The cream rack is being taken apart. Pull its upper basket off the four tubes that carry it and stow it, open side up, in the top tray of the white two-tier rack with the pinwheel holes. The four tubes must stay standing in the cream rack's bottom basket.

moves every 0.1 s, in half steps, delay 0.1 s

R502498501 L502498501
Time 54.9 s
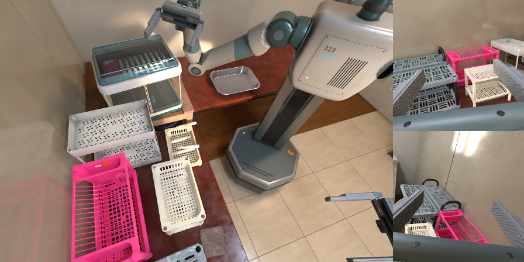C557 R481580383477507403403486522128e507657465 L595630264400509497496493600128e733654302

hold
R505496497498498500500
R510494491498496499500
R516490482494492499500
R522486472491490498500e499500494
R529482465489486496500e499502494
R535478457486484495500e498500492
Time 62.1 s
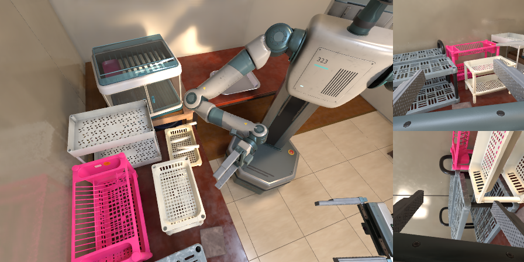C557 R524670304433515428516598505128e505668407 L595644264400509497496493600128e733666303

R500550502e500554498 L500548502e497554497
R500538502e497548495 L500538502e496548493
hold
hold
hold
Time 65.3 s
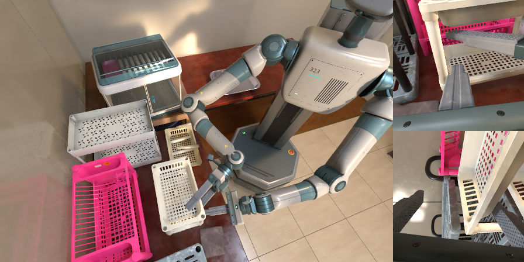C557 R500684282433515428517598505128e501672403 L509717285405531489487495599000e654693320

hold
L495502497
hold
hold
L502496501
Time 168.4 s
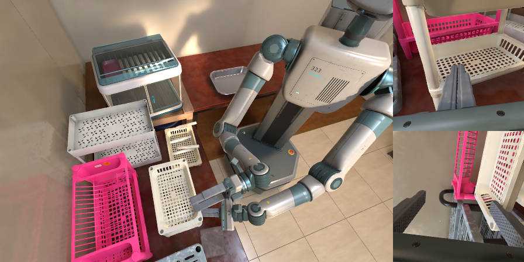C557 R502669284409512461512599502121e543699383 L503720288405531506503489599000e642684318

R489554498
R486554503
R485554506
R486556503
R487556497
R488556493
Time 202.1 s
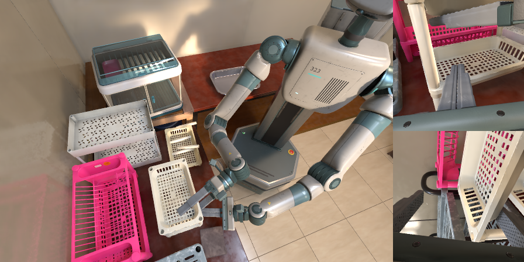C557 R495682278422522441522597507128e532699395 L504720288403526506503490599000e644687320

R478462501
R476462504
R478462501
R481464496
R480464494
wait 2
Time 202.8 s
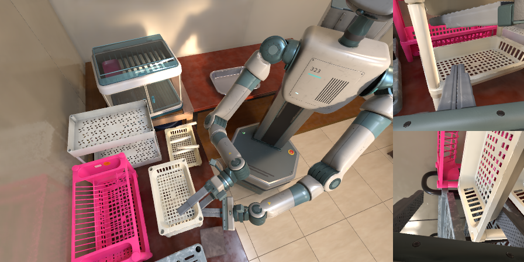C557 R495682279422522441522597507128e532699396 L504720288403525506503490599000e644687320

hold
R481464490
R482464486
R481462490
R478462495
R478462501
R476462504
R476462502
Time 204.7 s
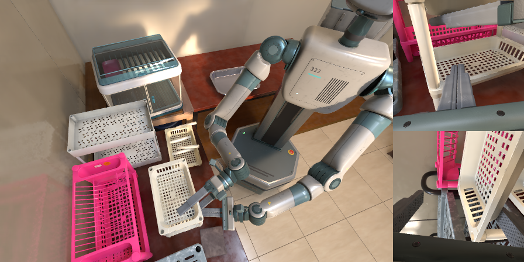C557 R494682279422522441523597507128e532699396 L504720288403525506503490599000e644688320

R479462489
R478462495
R476462502 L530572505
R474462504
R476462502
R478462495
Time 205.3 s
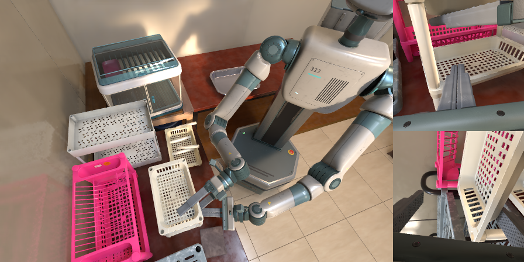C557 R494682278422522441522597507128e532699395 L504720288403525506503490599000e645688320

R479462489 L531572503
R480462486
R479462489
R478462495
R476462502 L530572505
R474462504
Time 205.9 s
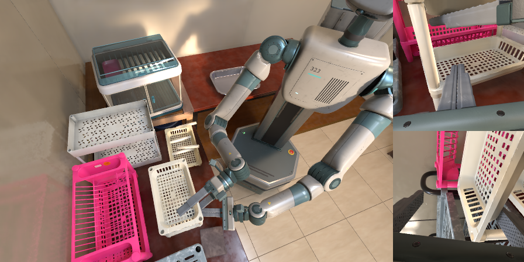C557 R494682278422523441522597508128e532699395 L504720288403525506503490599000e644687320

R476462502
R478462495
L531572503
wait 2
R479462490
R480462486
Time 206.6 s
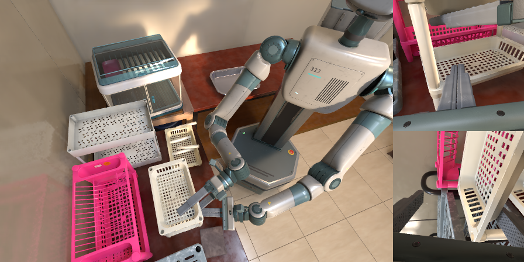C557 R494682278422522441522597507128e532699395 L504720288403525506503490599000e645688320

R479462490
R476462495 L530572505
R475462500 L530572505
R474460504
R475460500
R476460495
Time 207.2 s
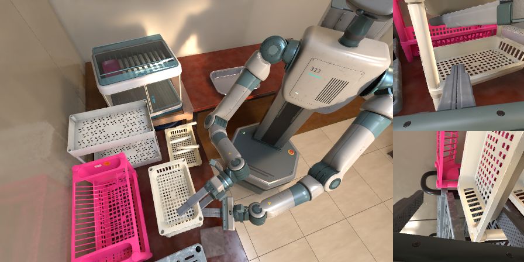C557 R494682278422522441523597507128e532699395 L504720288403525506503490599000e645688320

R479462489 L531572503
R478460485
R477460489
R476460495
R473460500 L530572505
R472460504
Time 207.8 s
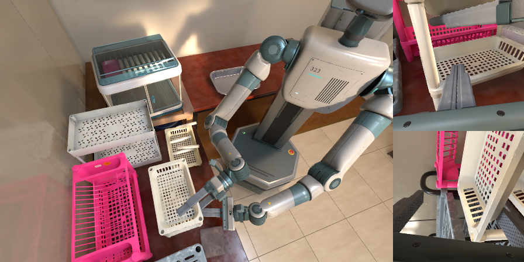C557 R494682278422523441523597508128e532699395 L504720288403525506503490599000e644687320

R473460500
R476460495
R479460489 L531572503
R480460486
R479460489
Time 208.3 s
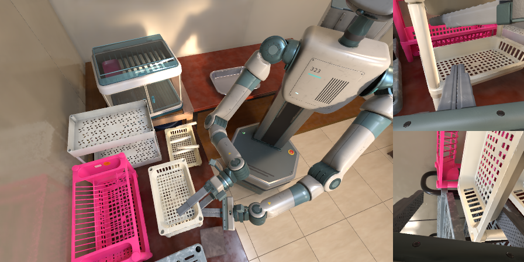C557 R494682278422523441523597508128e532699395 L504720288403525506503490599000e645688320

R476460495
R473460500 L530572505
R472460504
R473460500
R476460495
R479460489 L531572503
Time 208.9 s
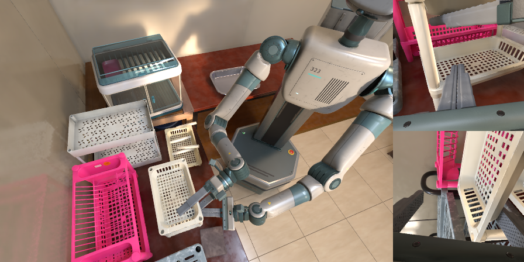C557 R494682278423522441523597507128e532699395 L504720288403525506503490599000e645688320

R480460486
R479460489
R476460495
R475460500e476486502 L530572505
R474460504
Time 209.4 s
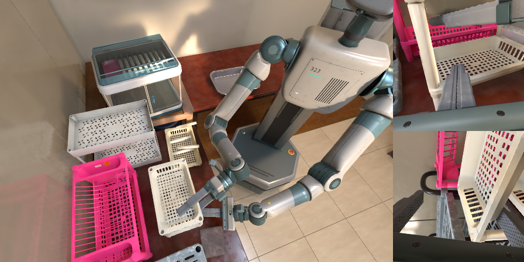C557 R494682278422523441523597508128e532699395 L504720288403525506503490599000e644687320

R475460500
R476460495
L531572503
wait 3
R478460495
L530574503
hold
R481460496
hold
hold
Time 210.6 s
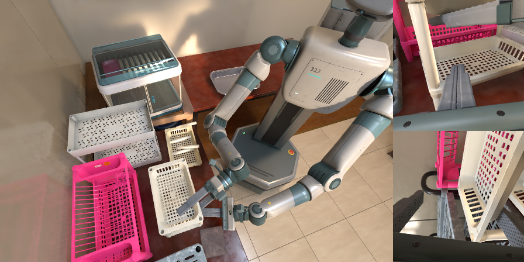C557 R494682278422522441522597507128e531699395 L504720288403525506503490599000e645688319

R483458496 L528574504
hold
hold
R485458497
L527574502
hold
hold
hold
R485460497
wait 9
R483460496
R478460495 L530574503
R476460495
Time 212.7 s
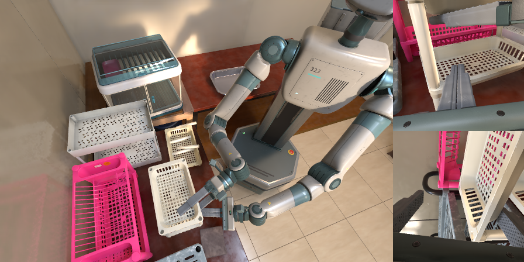C557 R494682278422521441521598507128e531699395 L504720288404526506504489599000e645688319

R474460494
R474460494
L532574505
hold
hold
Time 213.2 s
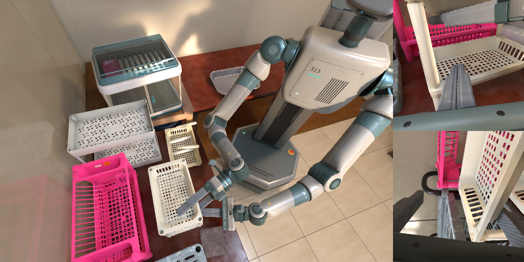C557 R494682278422522441522597507128e531698395 L504720288403525506504490599000e644688319

hold
hold
hold
hold
L532576505
hold
hold
R474458494
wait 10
L532578505
R472458494
hold
hold
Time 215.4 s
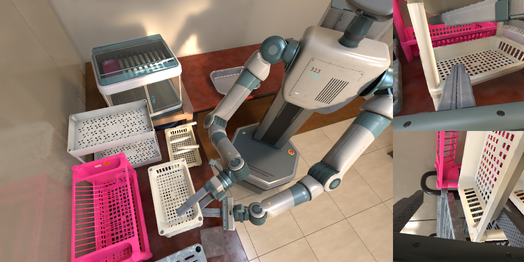C557 R494682278423523441523597508128e531698395 L504720288403525506503490599000e645688320

hold
R472456494
hold
L534578504
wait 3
R475458491 L532578507
R477458489 L530578507
R478458487 L529576510
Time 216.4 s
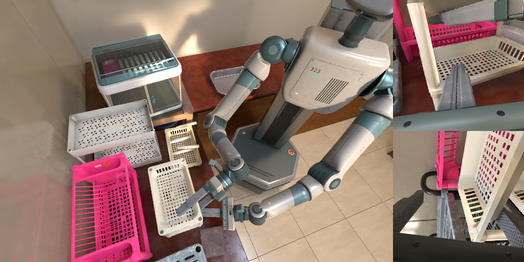C557 R494682278422523441523597508128e531698395 L504720288403525506503490599000e645688320

R480460484 L527576512
R481460482 L526576514
R483462481 L526576516
R485462481 L525574519
R485462481 L523574521
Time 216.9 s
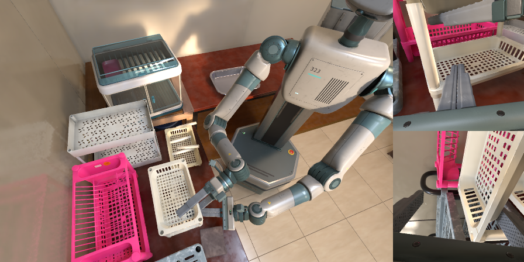C557 R494682277422523442522597509128e531698394 L504720288403525505503490599000e645688320

R485462481
R486462483
hold
hold
hold
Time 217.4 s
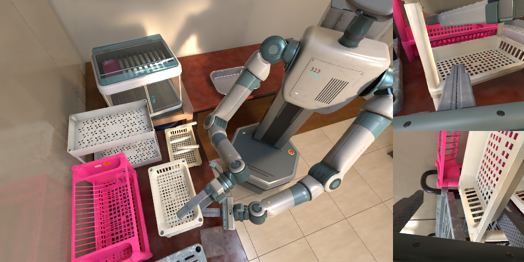C557 R494682276422522441521597509128e531698393 L504720288403525504502490599000e645688319

hold
R487462487
hold
R487460487
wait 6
R485458487
hold
hold
hold
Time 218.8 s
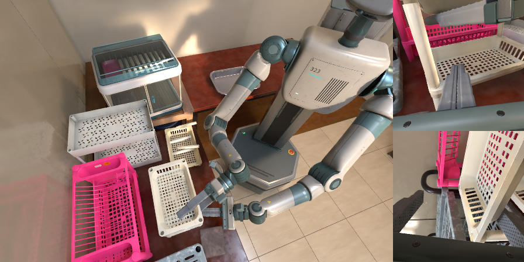C557 R494682276422522441521597509128e531698393 L504720288403526504502490600000e645688319

hold
L523574519
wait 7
R485458487
hold
hold
hold
hold
hold
L523576519
hold
hold
hold
hold
hold
R485456487
L525576519
hold
R483456488
hold
hold
hold
hold
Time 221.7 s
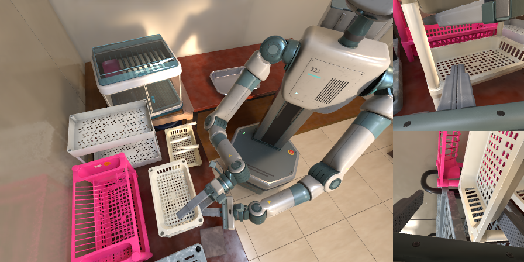C557 R494682276422522441521597509128e531698393 L504720288403525504502490600000e645688320

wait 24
L525578519
R483454488
hold
hold
hold
hold
hold
hold
hold
hold
hold
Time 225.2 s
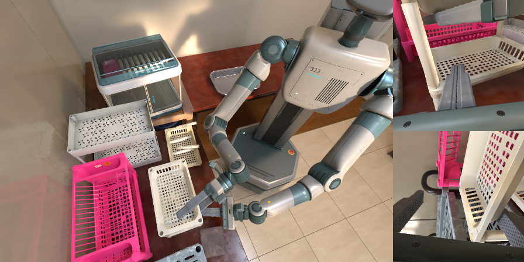C557 R494682276422522441521597509128e531698393 L504720288403525504502490600000e645688320

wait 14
R485456487
hold
hold
hold
hold
hold
hold
hold
hold
hold
hold
hold
hold
hold
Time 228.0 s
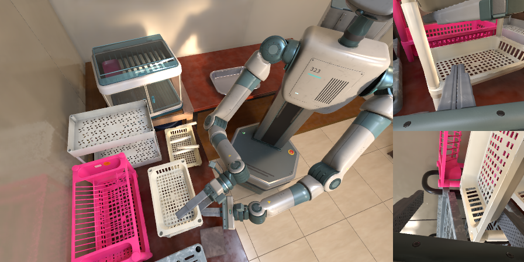C557 R493681276422522442521597509128e531697393 L504720288403525504502490599000e645688320

R487458489
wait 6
R485460489
hold
hold
R485460487
hold
R485460487
hold
R483460488
hold
hold
hold
hold
hold
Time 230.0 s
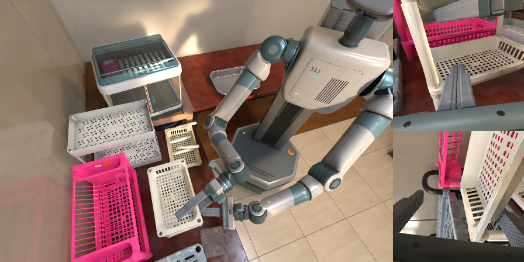C557 R493681276422522441521597509128e531697392 L504720288403525504502490599000e645688320

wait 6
R483458488
hold
hold
hold
hold
R483458488
hold
hold
R483456488
hold
hold
hold
hold
hold
R484458483
R485458481
R484458483
R481458490 L525576519
R479458497
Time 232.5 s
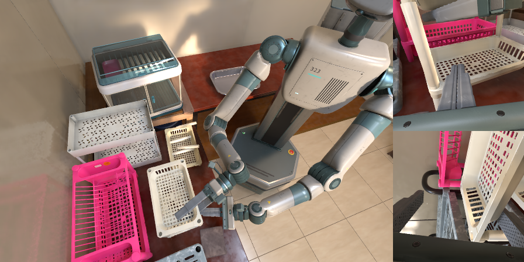C557 R493681275422522442521597509128e531697392 L504720288403525504502490599000e645688320

R480458501
R480456494
R483458490
R484458483
R485458479
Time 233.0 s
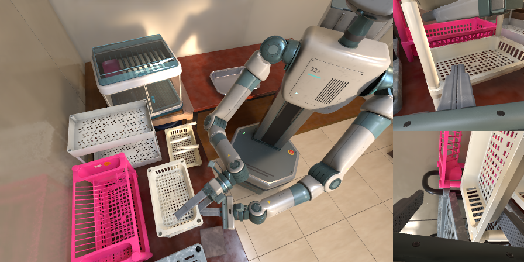C557 R493681276422522441521597508128e531697393 L504720288403525504502490599000e645688320

R484458483
R483458490
R481458496
R479458499
R480458494 L525576519
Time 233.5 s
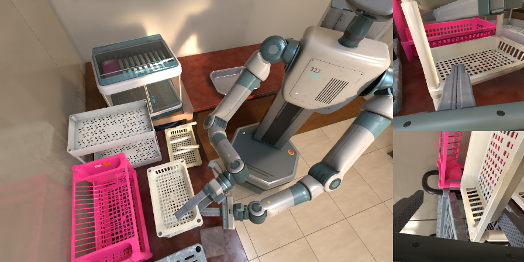C557 R493681276422522441521597509128e531697393 L504720288403525504502490599000e645688320

R483458490
hold
R485458487 L525576517
hold
hold
R483458488
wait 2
R484458485 L525576519
R485458481
R484458483
R483458488
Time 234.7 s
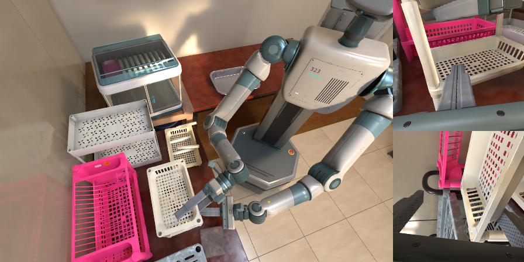C557 R493681276422522442521597509128e531697392 L504720288403525504502490599000e645688320

R480460492
R480460494
R481462490
R482462486
R485462481
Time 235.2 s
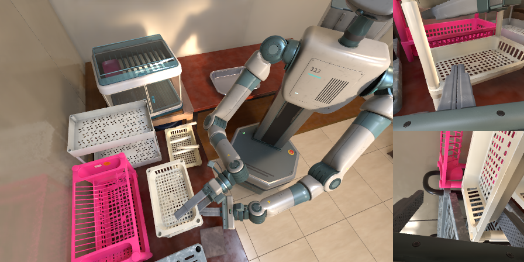C557 R492680276422522441521597509128e531697392 L504720288403525504502490599000e645688320

R487462478
R485462481
R485462487
R482462494
R483464496
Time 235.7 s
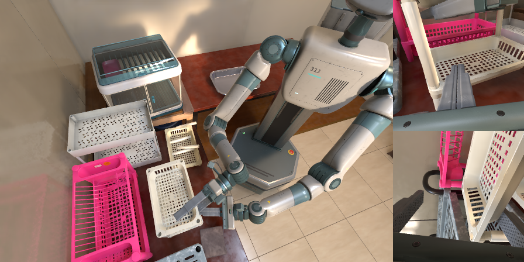C557 R492680275422522441521597509128e531697392 L504720288403525504502490599000e645688320

R484464493
R485464489 L525576519
hold
R485464487
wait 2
R492468494 L526572516
R500470500 L528568514
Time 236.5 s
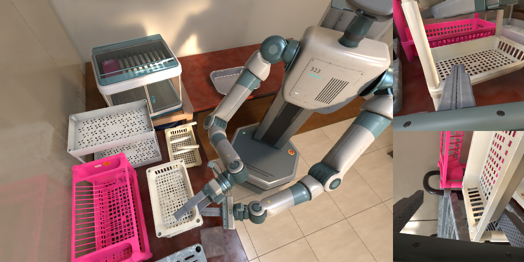C557 R492680275422522441521597508128e531697392 L504720288403525504502490599000e645688320

R514474507 L534564513
R526476512 L542560513
R537478516 L555558516
R541480515 L563558516
R538482514 L565556515
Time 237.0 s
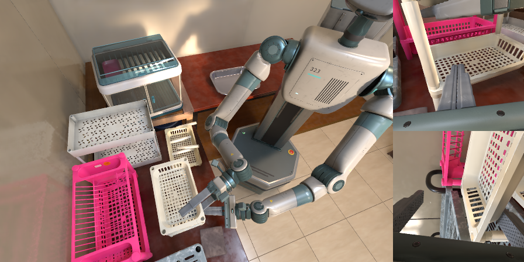C557 R497679277422519441520598506128e533699393 L507720289404526505502489599000e649689318

R533486511e508504498 L561552514
R525492509 L545544510
R514498509 L530532507
R508504506 L517520502
R503510505 L508510500
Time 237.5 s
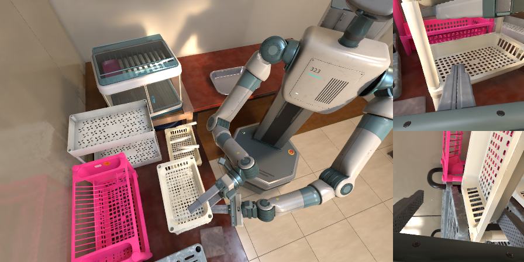C557 R503679280421518441519598505128e535701394 L513720291404528506503489599000e658691315

R503510503 L506508501
hold
hold
hold
hold
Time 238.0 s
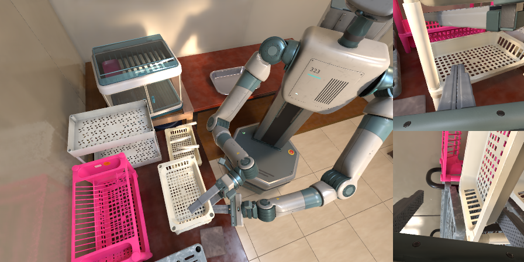C557 R503681280421518441519598505128e536701395 L513720291405531506503488599000e658689313

L506508499
hold
R502500500498492500500 L504502499499500496500
R501502498494478499500 L500492500499500494500
R503502495489466498500 L488492503495500489500
R503498495485458497500 L473502506492502481500
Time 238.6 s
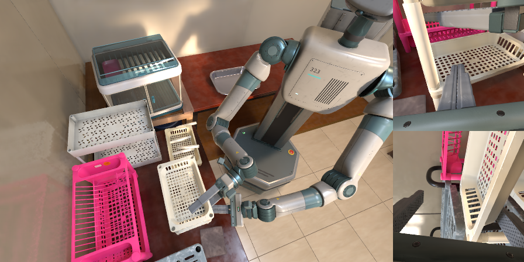C557 R503681280424518438518598505128e534701397 L513720291405532506503488599000e658689312

R507496496485454497500 L457516508488502474500
R507492496485454497500 L448534508484502469500
R508494498487460499500 L447540508484502469500
R506494499490472500500 L452538507485500473500
R506496501494482499500 L466528506489500478500
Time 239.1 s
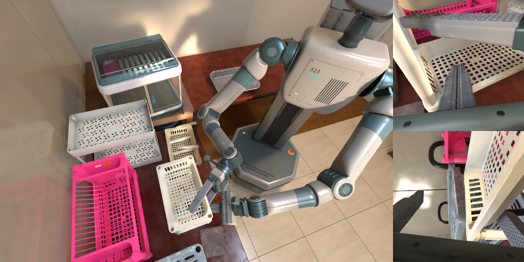C557 R504681278444512418519598501128e523699412 L505724292412547505503495600000e647680310

hold
hold
L500522502497500497500
L500522502
hold
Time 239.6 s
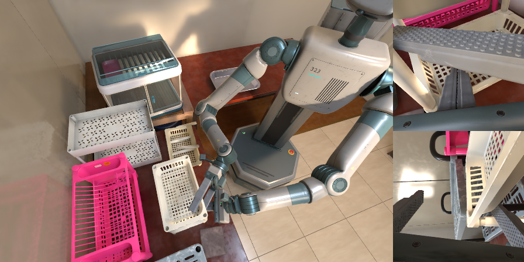C557 R505680279451510413519598500128e520697416 L501725293417555503503499600000e639675312

hold
hold
R496500499 L502508501
R492500500 L502496501500498498500
R484500502 L497492497504494499500
R481500505500500502500 L489492490509486502500
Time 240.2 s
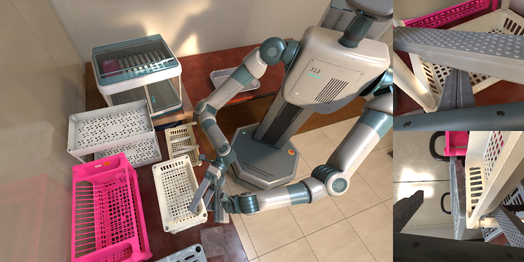C557 R504681279451510413519598500128e519697417 L501725293417556503503499600000e638674311

R481496505 L482498484516476507500
R484496504 L478508478520468508500
R490490502 L484522483517474504500
R496488501 L493530489
R500484502498500500500 L505530495506492499500
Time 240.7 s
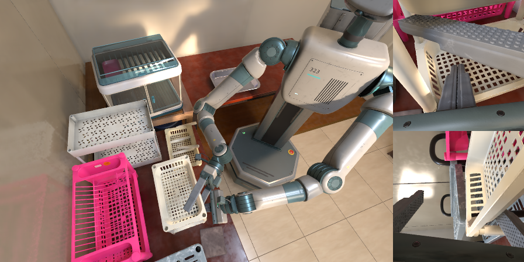C557 R500681279451510413519598500128e517696418 L497726290416555497489489599000e635675315

R504484501 L512530499
R504486501 L516538500503498493500
R506486501498500499500 L518546500
R506480501 L521552501502500489500
R508476500496500499500 L523556501
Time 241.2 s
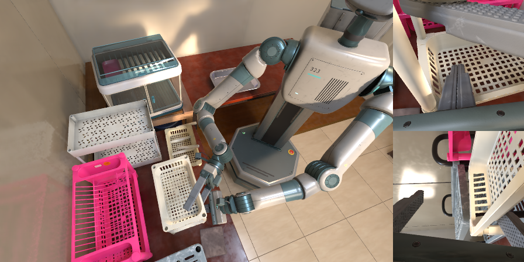C557 R500679279451509413518598500128e517695418 L497728289416554495486487598000e634675316

R508474500 L525560500
R508470498 L525562500503500487500
R508470498495498497500 L525564500
R506468499
L525564502
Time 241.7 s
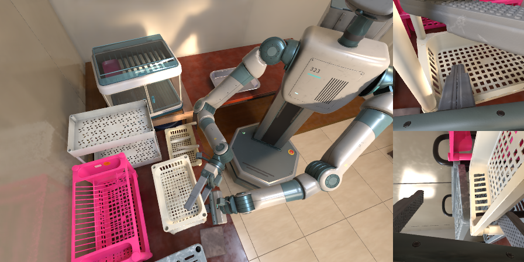C557 R500678280450509414517598500128e517696418 L497728289416553495487488598000e634675316

hold
hold
R505470497493500496500
hold
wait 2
R505468497 L523566501
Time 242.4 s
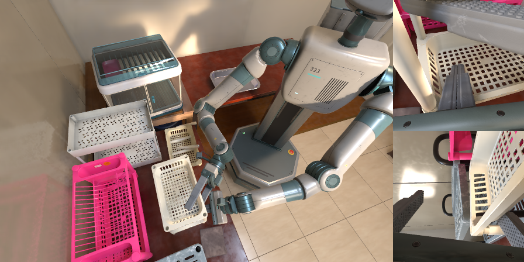C557 R501678280450509414517598500128e517696418 L497728289415553495487488598000e634676316

R508468498
R512468497
R514468499e496494493
R516468498
R516468498
R518468498 L521568501
R520468499
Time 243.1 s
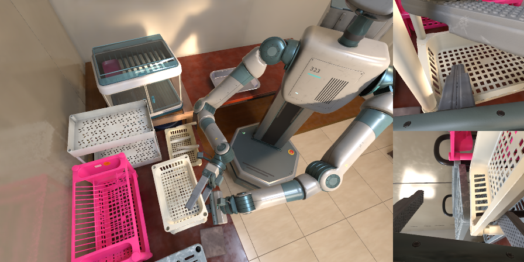C557 R501678280450508414516599500128e517695417 L497728289416553495487488598000e634676316

R522468499
R520468499
hold
hold
hold
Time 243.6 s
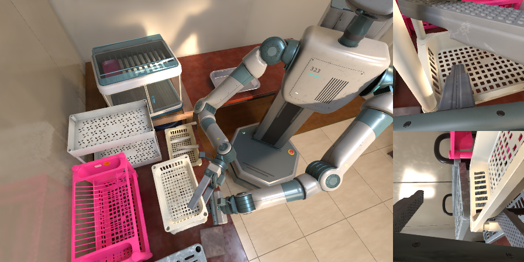C557 R503678280450508414517599500128e518696417 L498728289415553495487488598000e634676316

hold
hold
R510470498
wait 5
R508470492
R508470490
R504470493 L519570502
R501468498
R499468502
